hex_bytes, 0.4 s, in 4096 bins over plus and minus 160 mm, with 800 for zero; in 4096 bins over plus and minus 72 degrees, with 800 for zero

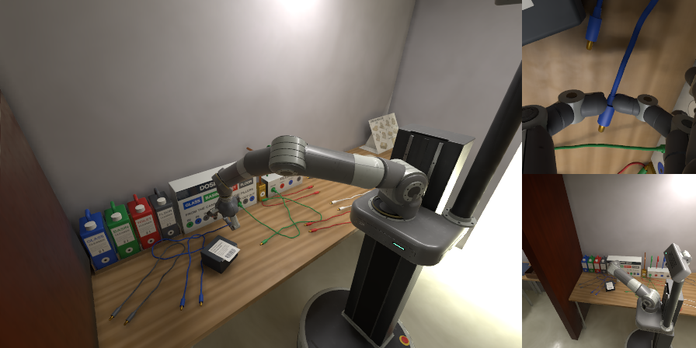R -162 768 884, 0 99 13, -61 -10 79, 5, tips 0 -14 158, 30 95 176, 0 14 160, -30 95 176. Base. Camera 841, -1 48 88, 100 1 0

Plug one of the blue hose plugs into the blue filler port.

3907F06D18088097D5FFF800800800800800800800800800800800800800800800
